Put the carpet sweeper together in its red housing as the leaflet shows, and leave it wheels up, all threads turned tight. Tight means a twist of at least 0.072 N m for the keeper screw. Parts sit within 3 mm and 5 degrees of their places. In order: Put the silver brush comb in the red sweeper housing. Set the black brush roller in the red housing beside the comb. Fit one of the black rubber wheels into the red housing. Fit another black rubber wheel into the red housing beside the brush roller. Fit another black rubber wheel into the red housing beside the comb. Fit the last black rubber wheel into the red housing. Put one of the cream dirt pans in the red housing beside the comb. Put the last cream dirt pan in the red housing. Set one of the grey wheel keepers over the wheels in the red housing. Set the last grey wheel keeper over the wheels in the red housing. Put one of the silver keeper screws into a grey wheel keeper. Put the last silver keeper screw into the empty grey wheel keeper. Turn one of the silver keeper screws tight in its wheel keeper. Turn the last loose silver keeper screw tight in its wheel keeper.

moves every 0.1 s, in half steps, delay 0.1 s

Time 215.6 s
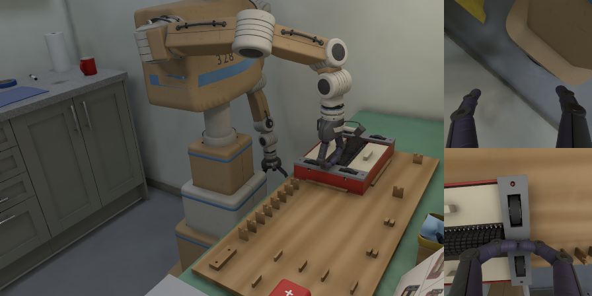C525 R563627479500600500418500443003t500490630i500510631e514534472 L539733633507600495401506487126t500575646i500426647e522609644

R498500502500612500500i500489494
R498500502500612500500
R500500502500612500500t500506497i500487493e502508502
R500500502500612498500 Le500500502
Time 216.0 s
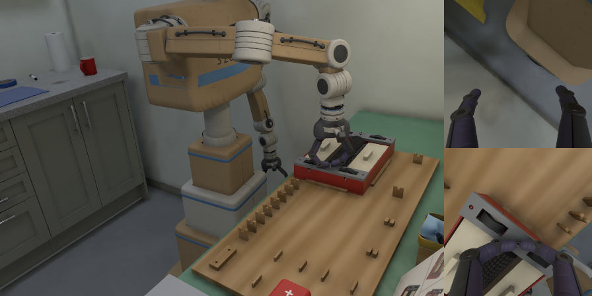C525 R563627478500600500404500528003t500490629i500510631e514537471 L539733633507600495401506487126t500575646i500426647e521609645

R498500504500614500500t500507496i500486491e504504502
R500500502500612500500e506504506
R500500502500610500500t500509494i500484490e502500506
R500500502500614500500
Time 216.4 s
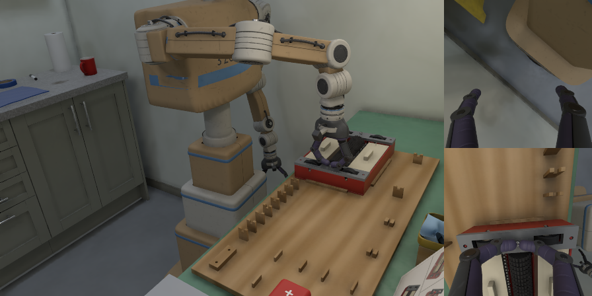C525 R563627479500600500444500583003t500490630i500509631e514537471 L539733633507600495401506487126t500575646i500426647e522609644

R498500500500612500500t500510494i500483489e502502502
R500500500500612500500e504496504
R500500500500612500500t500511493i500481487
R498500498500612500500e504504500
